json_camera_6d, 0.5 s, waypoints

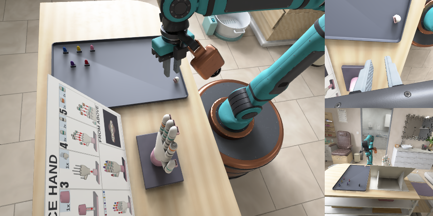R 29 -116 673, -1 60 80, 86 -41 31, 24. Camera 692, 12 -46 -88
{"arm": {"position": [0.029, -0.116, 0.673], "rotation": [-0.515, -0.688, 0.512, 0.857, -0.408, 0.315], "gripper": 0.024}}

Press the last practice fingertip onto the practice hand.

{"arm": {"position": [0.060, -0.135, 0.787], "rotation": [-0.620, -0.588, 0.519, 0.783, -0.498, 0.372], "gripper": 0.024}}
